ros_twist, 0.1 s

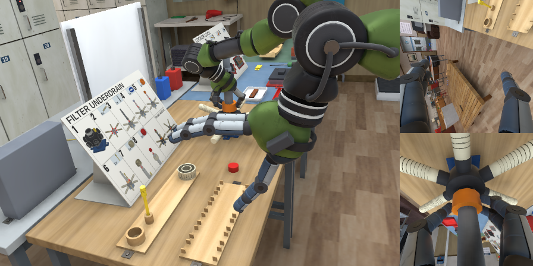R 446 -499 117, -6 -47 -88, 99 -15 1, 45, tips 0 -31 145, 12 32 146, -12 30 146. L 356 223 316, 83 1 -56, -56 0 -83, 126, tips 0 75 145, 12 -74 147, -12 -74 147. Base. Camera 257 630 590, 24 -86 -45, -97 -22 -10

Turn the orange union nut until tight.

right_twist: {linear: {x: 0.000, y: 0.000, z: 0.000}, angular: {x: 0.00, y: 0.00, z: 0.18}}
right_gripper: {position: 0.032}
right_thumb: {thumb_x: 0.000, thumb_y: -0.065, thumb_z: 0.015}
right_index: {index_x: 0.000, index_y: 0.056, index_z: 0.010}
right_middle: {middle_x: 0.000, middle_y: 0.051, middle_z: 0.010}
left_twist: {linear: {x: 0.000, y: 0.000, z: 0.000}, angular: {x: 0.00, y: 0.00, z: 0.00}}
left_gripper: {position: 0.126}
left_thumb: {thumb_x: 0.000, thumb_y: 0.000, thumb_z: 0.000}
left_index: {index_x: 0.000, index_y: 0.000, index_z: 0.000}
left_middle: {middle_x: 0.000, middle_y: 0.000, middle_z: 0.000}
cmd_vel: {linear: {x: 0.000, y: 0.000}, angular: {z: 0.00}}
